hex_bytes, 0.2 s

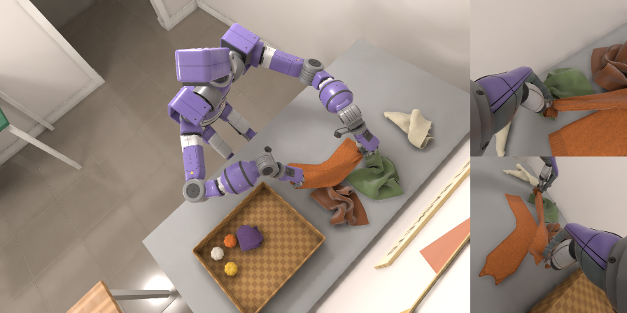R 23 1197 434, 0 100 0, 99 0 -12, 0, tips 16 46 122, 23 57 125, 4 54 124, -12 51 122. L 323 1197 535, 1 100 0, -77 0 63, 0, tips 13 -49 121, 18 -54 125, 4 -53 124, -12 -49 122. Base. Camera 1311, -17 89 42, 98 19 0

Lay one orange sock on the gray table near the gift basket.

8697CD893800800800FFF8008008008008008008008008008008008007C3860886800800800FE9800800800800800800800800800800800800800800800
